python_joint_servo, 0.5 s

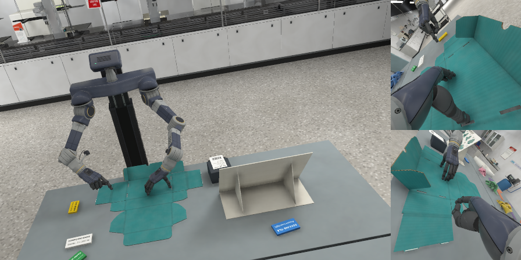R joints 37 52 -45 78 65 -82 -36, 571 -171 873, 5 7 -100, 59 80 8, 0, tips 33 78 95, 29 110 121, 5 40 64, -10 38 59, -22 37 54. L joints 18 70 -60 32 94 -83 -87, 617 128 814, 2 -4 -100, 4 100 -4, 96, tips 15 13 122, 21 -106 124, 4 -106 125, -13 -107 122, -28 -104 102. Torso joints 503. Base. Camera 2021 159 1932, -86 13 -50, 23 96 -14
right.servo_j([0.646, 0.910, -0.793, 1.367, 1.126, -1.427, -0.636])
right.gripper.move(0.000)
right.move_thumb(0.033, 0.078, 0.095)
right.move_index(0.029, 0.110, 0.121)
right.move_middle(0.005, 0.040, 0.064)
right.move_ring(-0.010, 0.038, 0.059)
right.move_little(-0.022, 0.037, 0.054)
left.servo_j([0.314, 1.229, -1.043, 0.551, 1.639, -1.448, -1.514])
left.gripper.move(0.096)
left.move_thumb(0.015, 0.013, 0.122)
left.move_index(0.021, -0.106, 0.124)
left.move_middle(0.004, -0.106, 0.125)
left.move_ring(-0.013, -0.107, 0.122)
left.move_little(-0.028, -0.104, 0.102)
torso.move(0.503)
base.move(0.000, 0.000, 0.000)

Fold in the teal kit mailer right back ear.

right.servo_j([0.602, 0.916, -0.723, 1.007, 1.222, -1.279, -0.991])
right.move_middle(0.005, 0.040, 0.065)
right.move_ring(-0.010, 0.037, 0.059)
right.move_little(-0.021, 0.038, 0.055)
left.servo_j([0.277, 1.213, -1.061, 0.490, 1.619, -1.424, -1.530])
left.move_thumb(0.017, 0.008, 0.123)
left.move_middle(0.000, -0.107, 0.128)
torso.move(0.501)
